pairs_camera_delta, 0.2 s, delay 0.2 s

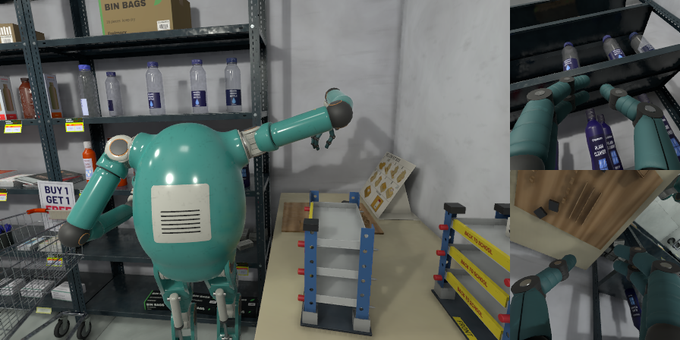R 317 -114 1341, -12 90 43, -87 11 -48, 48, tips 0 -33 146, 12 32 146, -12 32 147. L -495 -47 1334, 21 -92 32, 97 23 3, 13, tips 0 15 145, 12 -15 146, -12 -15 146. Base. Camera 539, -3 -98 -21

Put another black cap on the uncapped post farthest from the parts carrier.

R: position x=-1 y=+0 z=-1 rotation rx=+0.2 ry=+0.0 rz=+0.0 grip=+1 thumb thumb_x=+0 thumb_y=+0 thumb_z=+0 index index_x=+0 index_y=+0 index_z=+0 middle middle_x=+0 middle_y=+0 middle_z=+0 | L: position x=-1 y=+0 z=-1 rotation rx=+0.1 ry=+0.0 rz=-0.1 thumb thumb_x=+0 thumb_y=-1 thumb_z=+0 index index_x=+0 index_y=+0 index_z=+0 middle middle_x=+0 middle_y=+0 middle_z=+0 | base forward=+3 left=-1 turn_left=+1.0
